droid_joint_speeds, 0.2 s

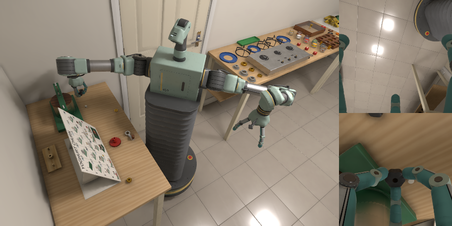R joints 109 50 107 105 67 67 -63, 56 -653 80, 0 0 -100, 29 96 0, 26, tips 0 -21 146, 18 10 146, -18 11 146. L joints 132 97 -100 133 -137 155 -115, 241 440 286, 1 0 -100, 0 -100 0, 142, tips 0 82 147, 71 -41 147, -71 -41 147. Torso joints 430. Base. Camera 994 133 1113, -67 -11 -73, -23 97 7

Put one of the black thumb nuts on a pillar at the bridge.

[0.57, -0.21, -0.62, -0.01, -0.61, 0.18, -0.98, 0.92, 0.000, 0.000, 0.000, 0.000, 0.000, 0.000, 0.000, 0.000, 0.000, 0.00, 0.00, 0.00, 0.00, 0.00, 0.00, 0.00, 0.00, 0.000, 0.000, 0.000, 0.000, 0.000, 0.000, 0.000, 0.000, 0.000, 0.000, 0.000, 0.000, 0.00]
